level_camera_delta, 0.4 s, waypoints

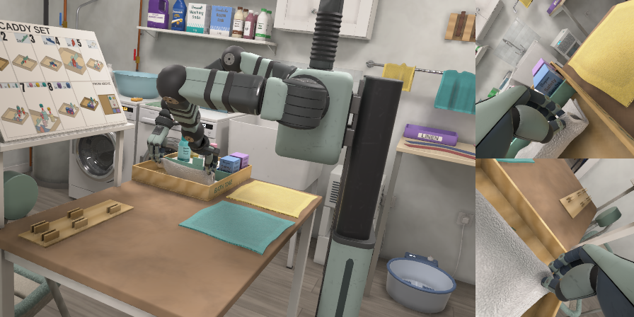R -231 407 1424, 7 99 15, -39 17 -90, 0, tips 15 36 103, 20 49 105, 4 47 105, -9 36 47. L -44 409 1345, 7 99 15, -40 16 -90, 0, tips 11 -37 102, 19 -48 105, 2 -48 104, -10 -44 103. Base. Camera 480, 3 25 97, 99 -12 0

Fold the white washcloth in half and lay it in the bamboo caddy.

R494514489500500500499t503531481i497481491m500482489r500500500 L495513489t506470481i497521489m501510496r500500500 B500500500
